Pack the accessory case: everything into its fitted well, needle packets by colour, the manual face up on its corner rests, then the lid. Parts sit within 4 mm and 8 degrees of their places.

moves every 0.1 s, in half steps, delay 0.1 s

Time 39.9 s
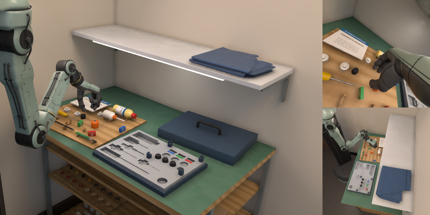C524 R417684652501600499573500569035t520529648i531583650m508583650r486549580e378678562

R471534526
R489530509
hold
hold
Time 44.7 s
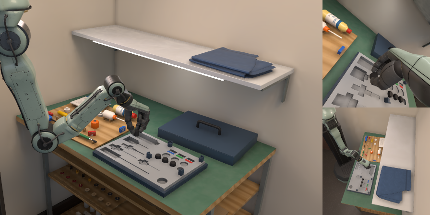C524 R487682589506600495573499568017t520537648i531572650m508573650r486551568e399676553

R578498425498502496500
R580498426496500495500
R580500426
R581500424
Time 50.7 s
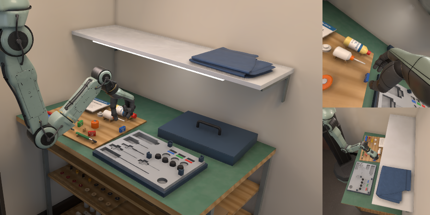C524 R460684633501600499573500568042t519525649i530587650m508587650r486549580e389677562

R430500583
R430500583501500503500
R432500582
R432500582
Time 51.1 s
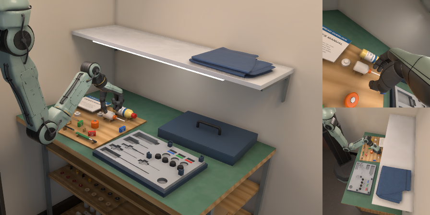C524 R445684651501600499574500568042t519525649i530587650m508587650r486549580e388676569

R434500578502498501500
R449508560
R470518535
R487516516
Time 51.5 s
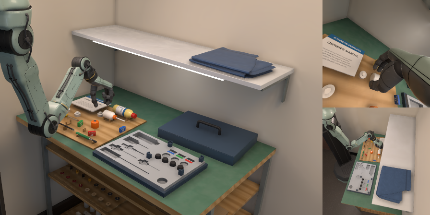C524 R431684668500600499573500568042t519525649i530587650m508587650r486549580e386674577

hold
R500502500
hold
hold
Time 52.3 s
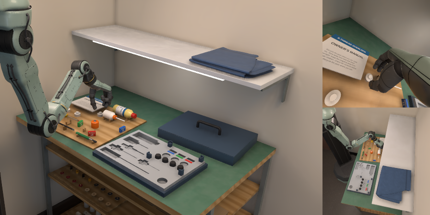C524 R430691673499600500573500568042t519525649i530587650m508587650r486549580e385674577

R500540500
R500532500
R500518500
R500506500
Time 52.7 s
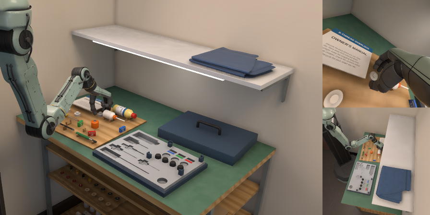C524 R429699673499600500573500568042t519525649i530587650m508587650r486549580e384675575

hold
hold
R500504500t500501500i500499500m500498500
R500508500t500505500i500496500m500494500
R500506500t500508500i500492500m500491500
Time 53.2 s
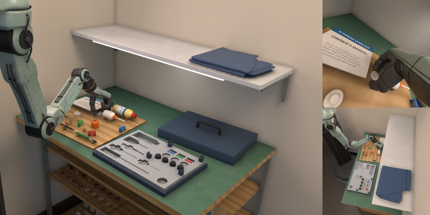C524 R430700673500600500573500568041t519526649i530586650m508585650r486549580e384675574

R500502500t500510500i500490500m500495500
Rt500504500i500496500m500494500
Rt500498500i500496500m500499500
Rt500503499i500499500m500497499r500500499
Rt501508498i500498499m500497498r500500497
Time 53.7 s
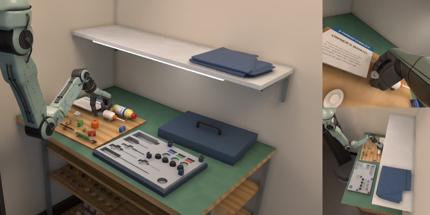C524 R430700673500600500573500568028t520531649i531577650m508578651r486549580e384675574

R500498500t501512497i500497499m500496498r500500496
R500492500r500500496
R500474500t500510498i499496499m499494498r500500497
R502456497r500500497
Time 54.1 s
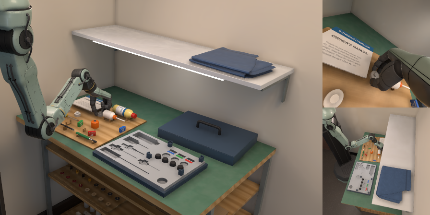C524 R430700673500600500573500568025t520534648i531578650m509579650r486549576e384675574

R513434484498504499500r500501497
R527420470498508499500
R545436450498510499500r500501497
R560464432496514499500
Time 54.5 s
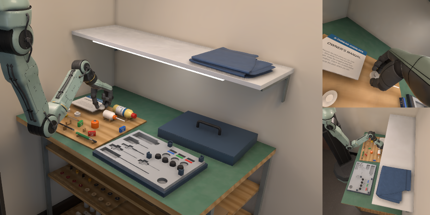C524 R432686670500600500575499566025t520533648i530577650m508578650r486550572e386674578

R569486421496516499500r500501497
R571496418496518499500
R570502419496518499500
R570502419494518498500t500509498r500501498
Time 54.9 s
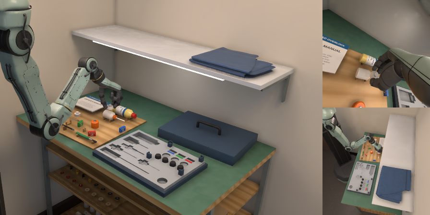C524 R447681653501600498582500557025t520533648i530577650m508578650r486551569e389674573

R570500419495518497500
R572500420497518498500
R572500420497518498500
R570500419495518497500
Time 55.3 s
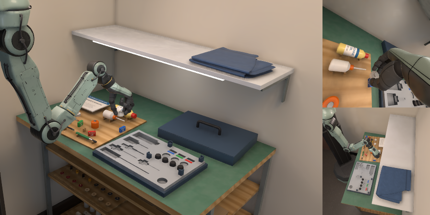C524 R462682636501600496589501546025t520533648i530577650m508578650r486552567e392675568

R570500419495518497500
R569500421495516497500
R571500422495516497500
R572500420497518498500
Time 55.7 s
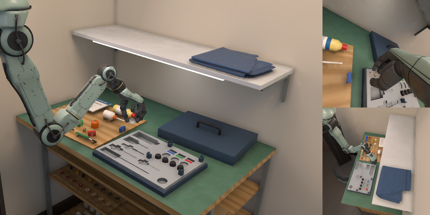C524 R479682616501600493595501532025t520533648i530577650m508578650r486552567e397675564

R570500419497518498500
R570500419495518497500
R569500421495518497500
R571498422495516497500
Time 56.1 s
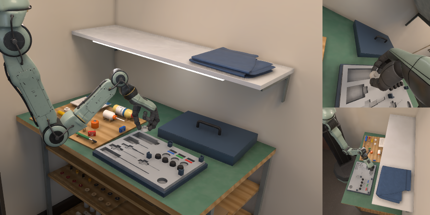C524 R493682600501600491598501521025t520533648i530577650m508578650r486552567e402674562

R571500422495516497500
R571504422497518498500
R565520428497516498500
R552536439497514498500
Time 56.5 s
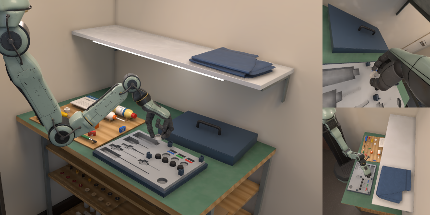C524 R508682582501599488600500508025t520533648i530577650m508578650r486552567e410672560

R531544463497508498500
R514542486
R504526498
R499510502
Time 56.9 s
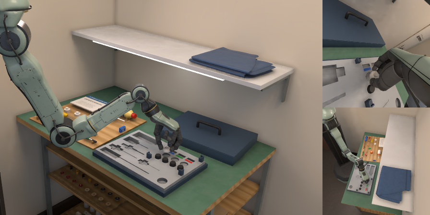C524 R516691573500599487600500502025t520533648i530577650m508578650r486552567e411672557

hold
hold
hold
R499508502499502497500
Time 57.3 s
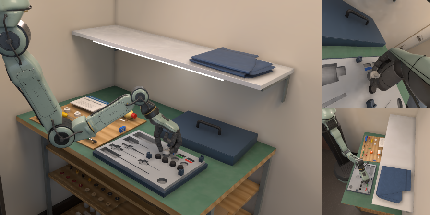C524 R516692573501599486600500502025t520533648i530577650m508578650r486552567e411672557

R498516503501502496500
R498516503
R499510502
R501504503
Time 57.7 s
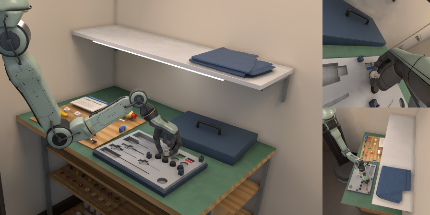C524 R516694574503599487600498501025t520533648i530577650m508578650r486552567e408673557

R499502504502500501500
R500502500509500501500
R499504494518500502500
R500502493519500500500
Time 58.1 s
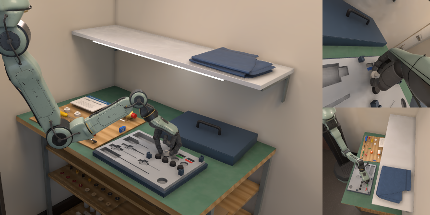C524 R516695574502600491600498501025t519534648i530577650m508578650r486552567e408673556

R500500493516500501500
hold
hold
R500498500t499509498i499495499m501495498
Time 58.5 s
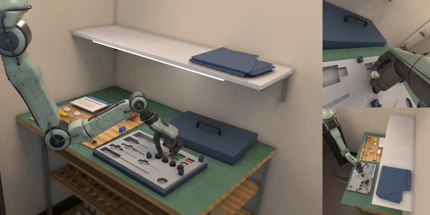C524 R516695573501600500600499501025t519534648i530577650m508578650r486552567e408673554

hold
hold
hold
R500502500t500504499i500498499m500497499
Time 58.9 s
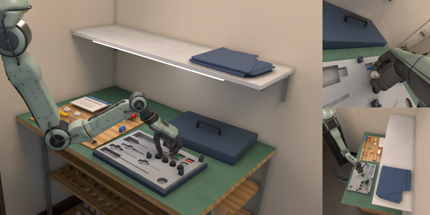C524 R516695573501600500600499501025t519533648i530577650m509579650r486552567e408673554

Rt501500500i500501500m499500500
R500502500t500499500m500501500
Ri500501500
Rt500499500i500501500m500501500
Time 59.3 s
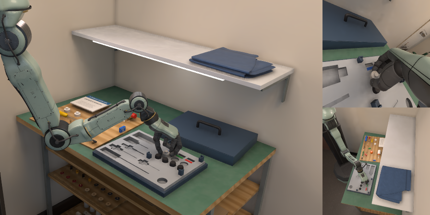C524 R516695573501600500600499501028t519532648i531578650m508580650r486552567e408673554

Rt500498500i500501500m500501500
Rt500496500i500503500m500503500
hold
Rt500496500
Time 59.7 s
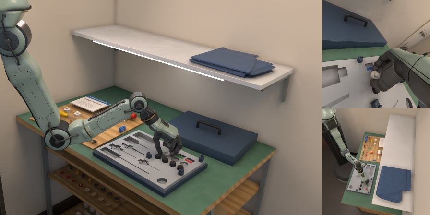C524 R516695573501600500600499501030t519531648i531580650m508582650r486552567e408673554

Rt500496500
R496484502t500493501i500505500m500504500r500498504
R492460504500498500500t501493501r500498506
R475446520500494500500t501498500r500499506
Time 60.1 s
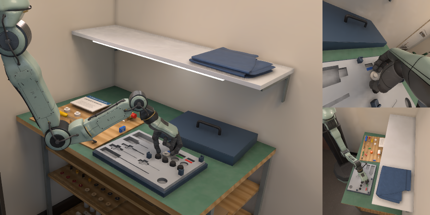C524 R515691574501600500600499501043t519524649i531585650m509586650r486550571e409673555

R452446540500490500500t501502500r500499507
R433464554500488500500r500499506
R420486562501486503500r500499505
R416498565501486503500
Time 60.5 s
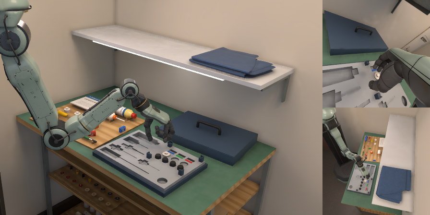C524 R504683583502600500600498508042t520525649i531587650m509587650r486549578e405674556

R418500566501484503500
R418502566501484503500
R415502566501484503500
R415502566502484501500
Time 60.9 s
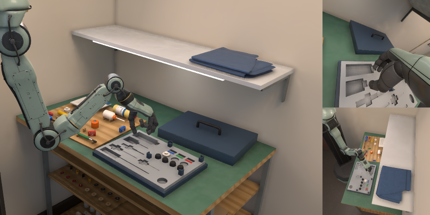C524 R486683597501600500598499520042t520526649i531587650m509587650r486549579e395676557

R417500567502484501500
R417500567501484503500
R418502566501486503500
R418502566501484503500
